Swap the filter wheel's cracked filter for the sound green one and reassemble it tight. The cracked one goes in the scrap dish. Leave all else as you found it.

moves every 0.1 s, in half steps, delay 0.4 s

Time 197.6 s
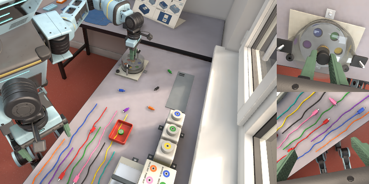C547 R443638318499600500426500433110e374593286 L504665470500600500464500407025e441603513

L500498500
L500490500
L498480502500500500492
L497470512500496500500e490500503
L493466526500486500500e478498505
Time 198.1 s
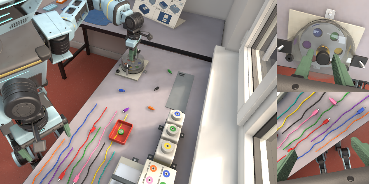C547 R443638318499600500426499433110e374593286 L504665470500600500464500407038e441603513

L489476547500458502500e466492506
L485490563500432502500e458484504
L484500569500414500500e452486505
L484508569500408500500e456488502
L486520565500404500500e464486500
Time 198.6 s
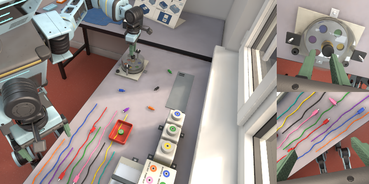C547 R443639318499600500426500433110e374593286 L503658475500600500478500402030e436602514

L487534555500404502500e474490499
L492550532502404500500e490498501
L497560510502408500500e504502500
L500550500500428500500
L500534498500450500500
